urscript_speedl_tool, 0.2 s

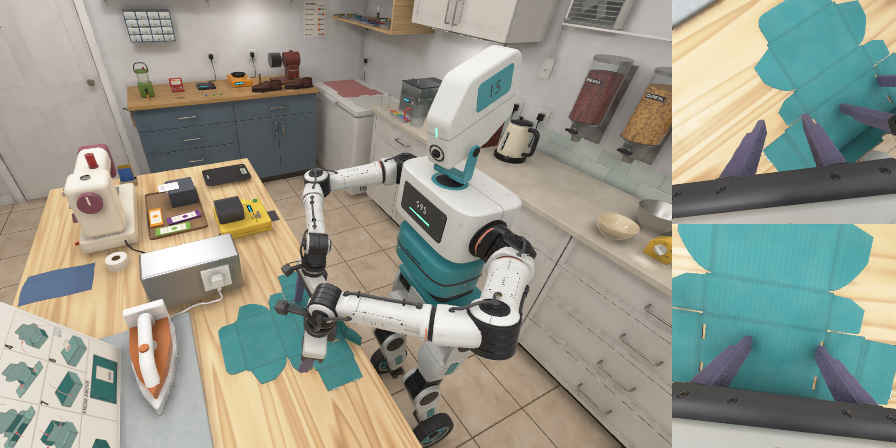R -65 858 703, -15 99 -7, -41 0 91, 100. L -47 781 504, -19 97 18, 3 -17 98, 56. Base. Camera 874, 2 59 80, 100 -4 0

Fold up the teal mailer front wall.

speedl(in_tool([0.000, 0.000, 0.000, 0.00, 0.00, 0.00]), a=5) # right
rq_move(56) # right
speedl(in_tool([0.199, -0.035, 0.120, 0.31, -0.13, -1.10]), a=5) # left
rq_move(143) # left
set_base([0.000, 0.000, 0.00])
